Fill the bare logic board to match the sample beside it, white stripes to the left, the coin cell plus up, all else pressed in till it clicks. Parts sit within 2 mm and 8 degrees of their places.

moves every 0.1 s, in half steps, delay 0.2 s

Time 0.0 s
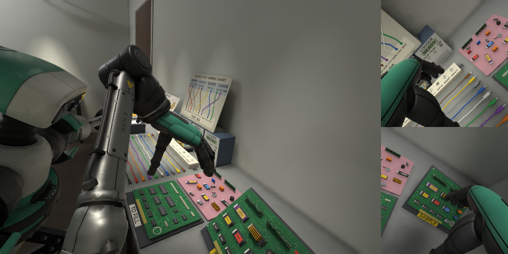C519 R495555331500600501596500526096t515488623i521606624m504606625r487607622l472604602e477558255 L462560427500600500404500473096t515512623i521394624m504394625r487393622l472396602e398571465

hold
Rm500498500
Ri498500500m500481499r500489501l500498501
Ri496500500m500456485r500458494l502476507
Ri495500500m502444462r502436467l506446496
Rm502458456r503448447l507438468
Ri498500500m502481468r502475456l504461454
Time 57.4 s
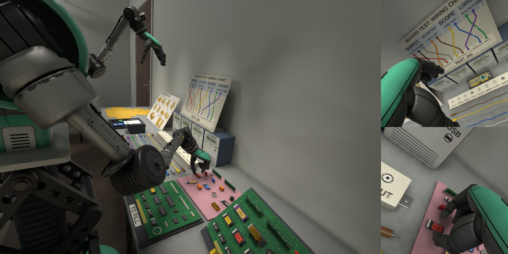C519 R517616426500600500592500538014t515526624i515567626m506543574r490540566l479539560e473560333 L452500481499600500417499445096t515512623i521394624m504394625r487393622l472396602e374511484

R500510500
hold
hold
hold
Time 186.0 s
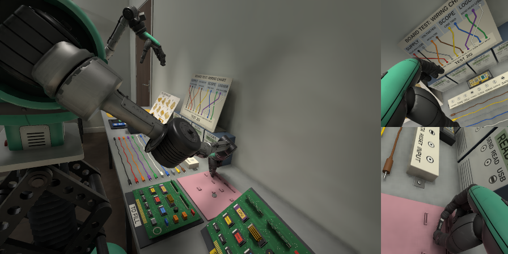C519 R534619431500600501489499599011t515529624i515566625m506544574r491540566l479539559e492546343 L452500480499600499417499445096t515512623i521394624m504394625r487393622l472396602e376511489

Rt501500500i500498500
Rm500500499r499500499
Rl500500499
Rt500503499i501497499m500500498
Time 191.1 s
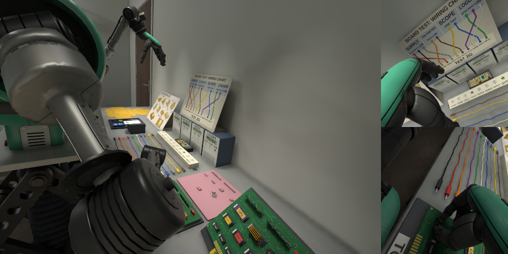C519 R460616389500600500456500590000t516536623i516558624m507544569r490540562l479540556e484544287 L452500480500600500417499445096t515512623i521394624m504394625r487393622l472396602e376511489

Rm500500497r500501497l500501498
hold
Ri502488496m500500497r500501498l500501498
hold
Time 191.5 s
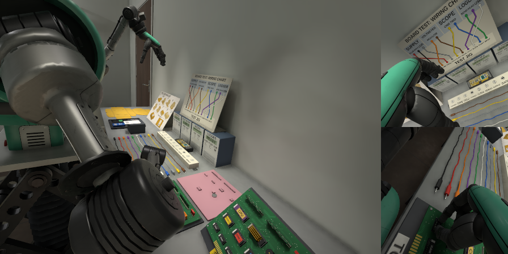C519 R460616389500600500456500590000t516536623i516557624m507544565r490541558l478541553e484544288 L452500480500600500417499445096t515512623i521394624m504394625r487393622l472396602e376511489

R499510496t500507498i501494498m500500501r500500501l500500501
R499508496t499497500i499503500m500500505r500499504
R499506496t499490501i499510501m500500509l500499505
R499502496t499488501i499511501r500499507l500499503
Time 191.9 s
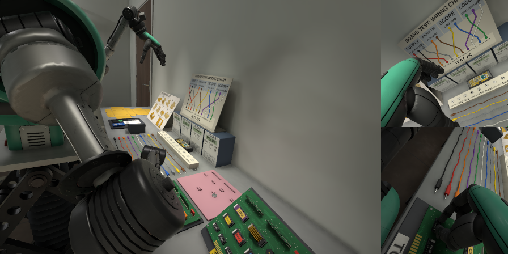C519 R460616389500600500456500590000t516537623i516558624m507544566r490541559l478541553e484544287 L452500480499600500417499445096t515512623i521394624m504394625r487393622l472396602e376511489

R500494498t499486502i498512502m499500505
R500488500t499489501i499505500l500500502
R500480500t500497500i500501500m500500502r500500502
R500480500t500501500i500499500m500500501
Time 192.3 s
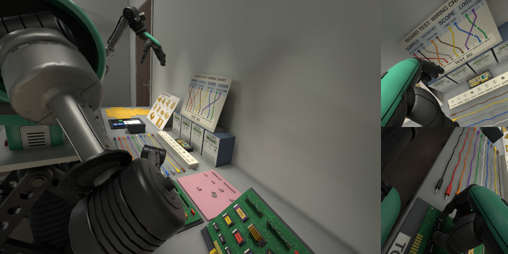C519 R460615388500600500456500590018t515524624i515570626m506544573r490540565l478540556e484544287 L452500480499600500417499445096t515512623i521394624m504394625r487393622l472396602e376511489

R500486500i500499500l501500501
Rl501499502
hold
hold
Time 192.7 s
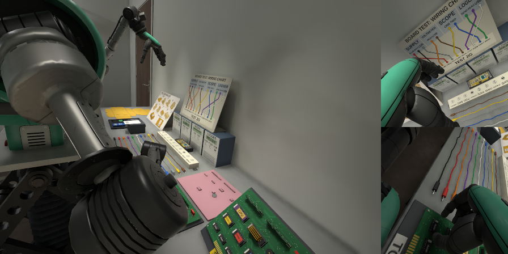C519 R460612388500600500456500590016t515525624i515569625m506544574r490540566l479539559e484543287 L452500480499600500417499445096t515512623i521394624m504394625r487393622l472396602e376511489

Rt500499500i500501500
Rt500492502i499510502
Rt500478502i499524502
Rt500470500i500528500
Rt501471497i501526496
Rt500482496
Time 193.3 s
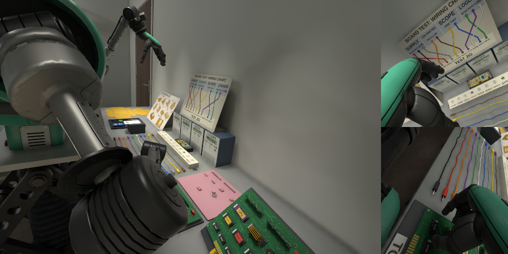C519 R460612388500600500456500590038t515511627i514586628m506544574r490540566l479539560e484543287 L452500480499600500417499445096t515512623i521394624m504394625r487393622l472396602e376511489

hold
Rt500497499
hold
hold
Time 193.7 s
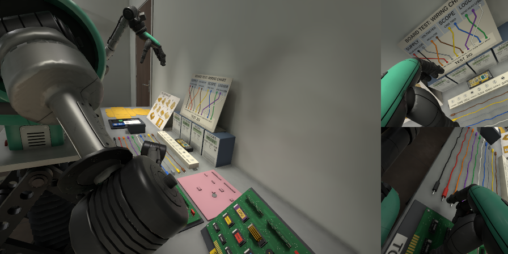C519 R460612388500600500456500590070t515488623i515604624m506544574r490540566l479539560e484543287 L452500480499600500417499445096t515512623i521394624m504394625r487393622l472396602e376511489

hold
R500490500t500505501i500499500
R504482501500502500500t500512501i500493501
R520476500500510500500t500515501i500489501
R537476501500524500500t500514497i500491500
R557482501500538500500t500512490
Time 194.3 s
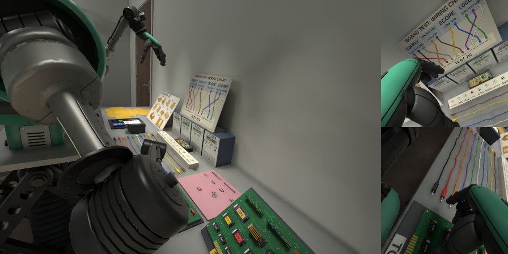C519 R461610388500600500457500590059t515496624i515597626m506544574r490540566l479539560e485541286 L452500480499600500417499445096t515512623i521394624m504394625r487393622l472396602e376511489

R572488503500550500500t501513483i500493491
R584492502500564500500i500490485
R586494504500576500500t501510491i501489483
R586498504500582498500t500510497i501491489
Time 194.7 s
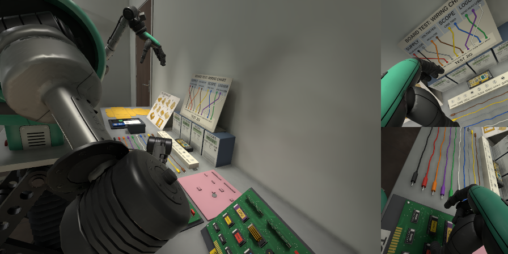C519 R471607389500600500481500598040t516511615i515588625m506544574r490540566l479539560e484539283 L452500480499600499417499445096t515512623i521394624m504394625r487393622l472396602e376511489

R586498504500582498500t500504499i501490496
R586500504500582498500t500503500i500497499
R586502504500582498500i500495500
R588502504499582496500t500501500
